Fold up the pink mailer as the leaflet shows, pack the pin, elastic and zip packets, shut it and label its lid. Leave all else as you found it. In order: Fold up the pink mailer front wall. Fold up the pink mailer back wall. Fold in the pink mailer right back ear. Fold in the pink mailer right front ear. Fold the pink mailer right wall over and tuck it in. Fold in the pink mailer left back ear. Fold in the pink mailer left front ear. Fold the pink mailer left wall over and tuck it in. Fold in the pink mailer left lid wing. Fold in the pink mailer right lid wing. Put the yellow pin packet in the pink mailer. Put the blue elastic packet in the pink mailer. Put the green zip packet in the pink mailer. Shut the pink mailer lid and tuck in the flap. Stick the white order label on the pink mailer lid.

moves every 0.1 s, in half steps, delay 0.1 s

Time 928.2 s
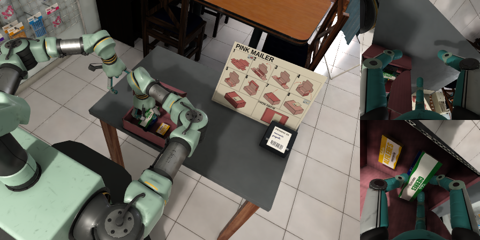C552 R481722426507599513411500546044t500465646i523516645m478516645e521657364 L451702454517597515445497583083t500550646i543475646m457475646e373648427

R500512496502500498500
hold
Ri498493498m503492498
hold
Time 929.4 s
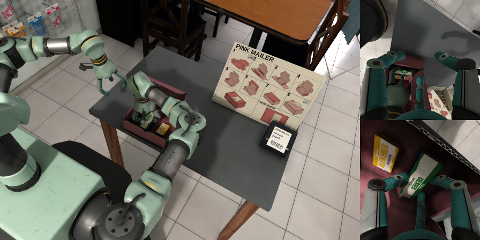C552 R481725426508599513411501546052t500460647i525518645m474518645e520659364 L441697442521598507464501593067t500541646i536479646m464479646e359646424

R502494500t500496500i511504501m490504501 L475458464493544491500t500502501i503498501m498498501
R502480498m494502500 L495454490495542488500t500505501
R502460498t500501500 L511454513497542486500
R499430494m498500500 L527452532497540484500
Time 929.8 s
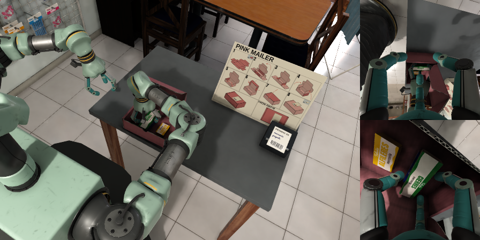C552 R481725427508599513411501546071t500455647i537522646m464522646e520659364 L437692437526596498486506599064t500540647i535480647m466480647e354644422

R499408486 L538452545498540482500m499500500
R501400464500494502500 L545450554500540480500
R509410441500488502500 L549452558502540480500
R538432425500474502500 L551452560502540478500
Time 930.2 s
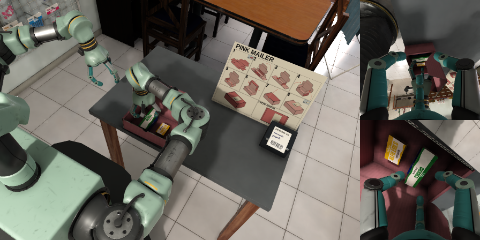C552 R480712425507599514411500546072t500455647i538522646m462522646e523650364 L443684444534593490510507599067t500541647i536479647m465479647e358642424

R567454418500464504500 L557454557504540478500
R589468416500456504500 L571456550506538481500
R597474417500454504500 L589460535511536485500
R597476419502454504500 L603468507513530493500
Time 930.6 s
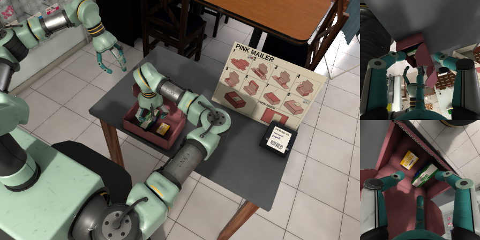C552 R491702411502599516403498526072t500455647i538522646m462522646e542644350 L454676455543588481536503593067t500541647i536479647m464479647e375638427

R597476419502454504500 L607478483514522501500
R597476419502452504500 L594486472512516505500
R598476421504452504500 L574490472510510505500
R598476423504454504500 L544494480506506503500
